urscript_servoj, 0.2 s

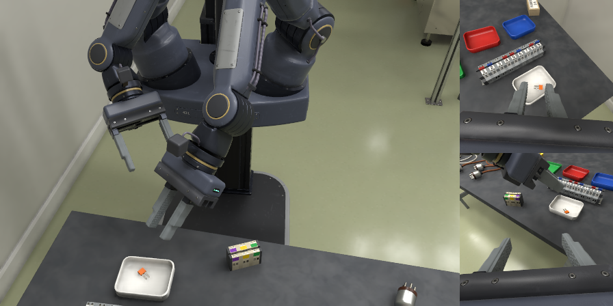R joints 117 -52 105 134 124 60 45, 463 -89 115, 68 47 -57, 58 -82 0, 80. L joints -46 55 -43 90 86 27 89, 625 -38 112, 56 -46 -69, -63 -78 0, 27. Torso joints 509. Camera 1098 125 734, -73 -7 -68, -10 99 0
servoj([2.0438, -0.9046, 1.8365, 2.3473, 2.1658, 1.0402, 0.7881]) # right
rq_move(70) # right
servoj([-0.8014, 0.9633, -0.7439, 1.5625, 1.5089, 0.4703, 1.5484]) # left
rq_move(193) # left
set_torso([0.509])

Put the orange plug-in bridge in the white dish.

halt
